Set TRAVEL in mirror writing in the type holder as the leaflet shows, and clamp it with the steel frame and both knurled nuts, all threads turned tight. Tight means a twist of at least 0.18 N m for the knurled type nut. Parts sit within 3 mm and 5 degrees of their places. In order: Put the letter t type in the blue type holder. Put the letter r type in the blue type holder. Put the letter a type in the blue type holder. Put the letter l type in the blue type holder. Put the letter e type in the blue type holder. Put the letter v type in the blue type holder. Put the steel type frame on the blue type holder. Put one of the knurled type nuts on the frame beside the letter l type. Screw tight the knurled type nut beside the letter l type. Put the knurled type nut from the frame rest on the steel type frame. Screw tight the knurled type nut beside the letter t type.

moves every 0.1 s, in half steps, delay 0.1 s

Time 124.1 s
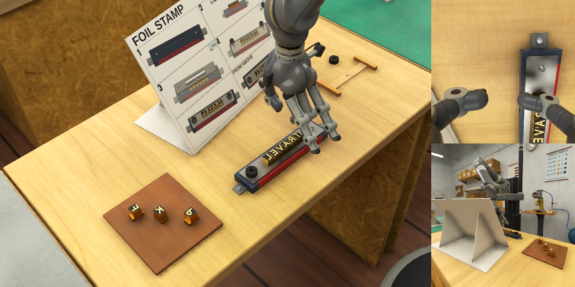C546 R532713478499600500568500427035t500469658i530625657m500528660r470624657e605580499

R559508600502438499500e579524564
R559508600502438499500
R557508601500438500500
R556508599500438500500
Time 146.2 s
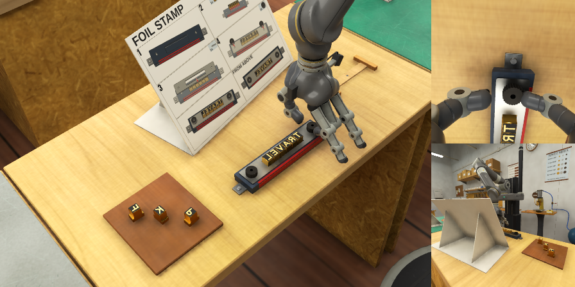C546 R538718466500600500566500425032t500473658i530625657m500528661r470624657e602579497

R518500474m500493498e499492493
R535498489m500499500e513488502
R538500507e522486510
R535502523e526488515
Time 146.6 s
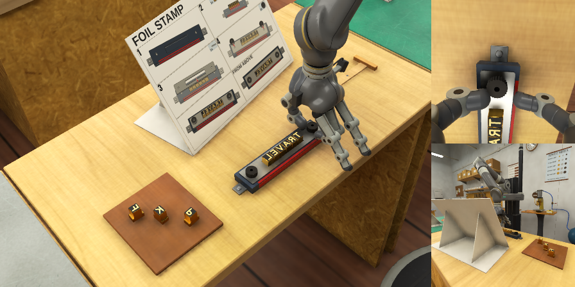C546 R543717463499600500566501425030t500470659i530625657m500523660r470624657e604577496

R527502532m500501500e524498519
R510500533t500505498m500501500e518506518
R484500527t500504498
R466502513t500501499
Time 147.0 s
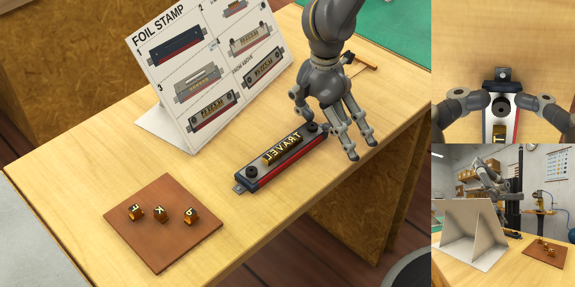C546 R545717470500600500566500425028t500473658i530625657m500524660r470624657e608578499

R462500493
R461500476t500499501
R473502465m500491498
R493500467m500489497
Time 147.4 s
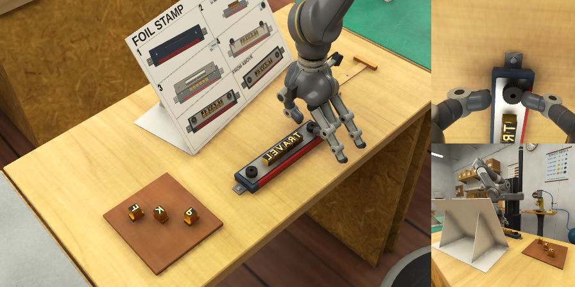C546 R538718466500600500566500425032t500473658i530625657m500528661r470624657e603580497

R519500476
R534498487m500499500
R536500506m500502501e520492512
R535502523t500502499
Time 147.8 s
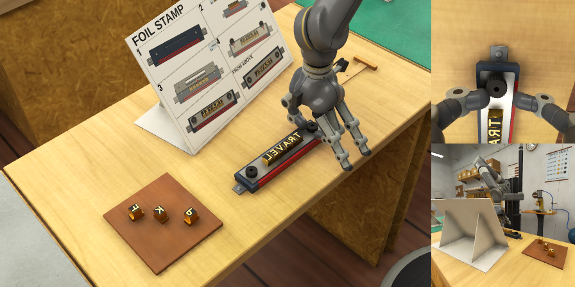C546 R543717463499600500566501425030t500470660i530625657m500523660r470624657e604577496

R527502535
R509500535t500506497
R482500526t500504498
R465500511t500501500
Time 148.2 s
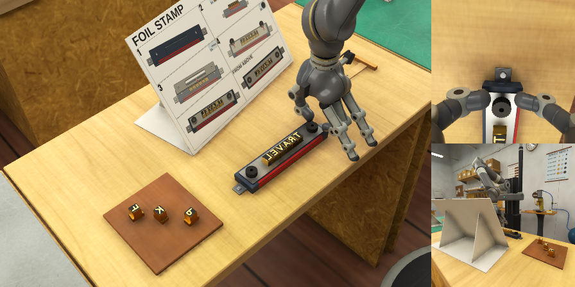C546 R545717470500600500566500425027t500474657i530625657m500524660r470624657e607578499

R464500492
R464500476m500496499
R473502468m500492497
R491502468m500490497
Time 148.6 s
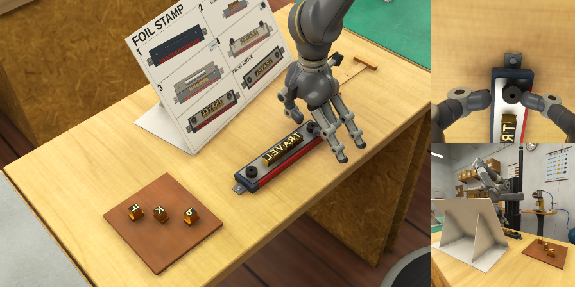C546 R538718466500600500566500425031t500473658i530625657m500528661r470624657e603579496

R519500476e498492494
R535498486m500499500
R535498507m500501501
R535502523m500502501
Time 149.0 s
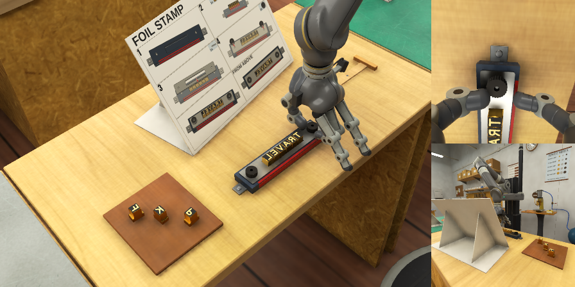C546 R543717463499600500566501425030t500470659i530625657m500523660r470624657e604577496

R527502535t500504498
R510502533t500505498
R484500524
R465500511t500501500
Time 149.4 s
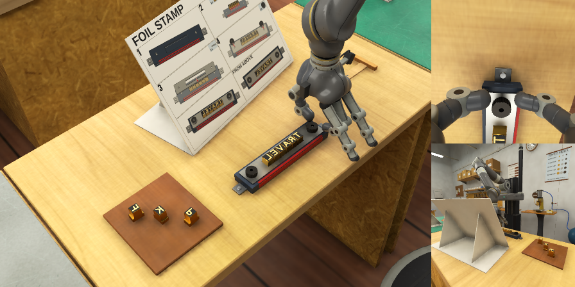C546 R545717470500600500566500425028t500473658i530625657m500524660r470624657e607577499

R462500493
R462500477e475514487
R470500465m500492498e476508484
R489502465m500490497e481498484
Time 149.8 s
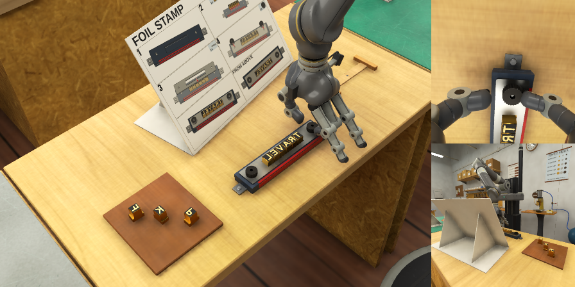C546 R538717466500600500567500425032t500474658i530625657m500528661r470624657e603580497

R518500474m500493498
R536498487m500499499
R538498507m500501500
R535502523
